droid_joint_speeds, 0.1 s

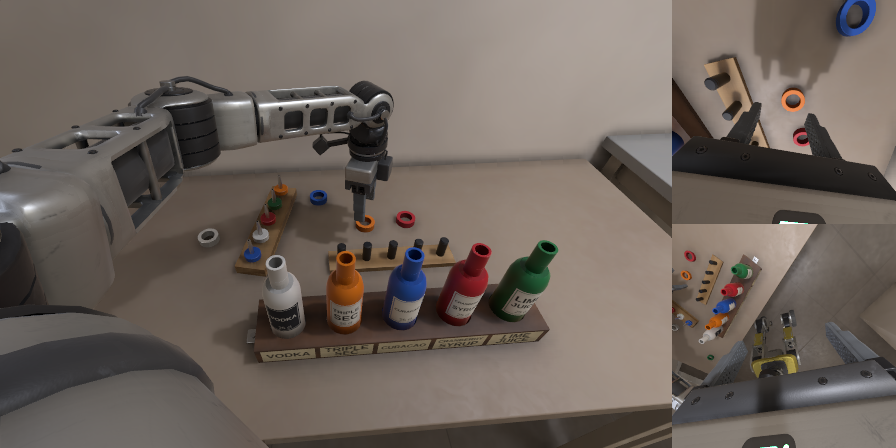R joints 158 27 -125 83 -34 103 -137, 371 -159 1302, 0 0 -100, 0 -100 0, 110. L joints 72 41 -81 66 -99 81 -50, 544 294 857, 0 -4 -100, 96 27 -1, 62. Torso joints 425. Base. Head 36 45. Camera 106 48 1300, 57 42 -71, 59 -81 0

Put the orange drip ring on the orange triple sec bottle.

[-0.01, 0.00, 0.00, -0.01, 0.00, 0.00, -0.01, 0.00, -0.08, -0.30, -0.04, -0.56, -0.02, -0.12, -0.28, 0.44, 0.000, 0.000, 0.000, 0.00, 0.00, 0.00]
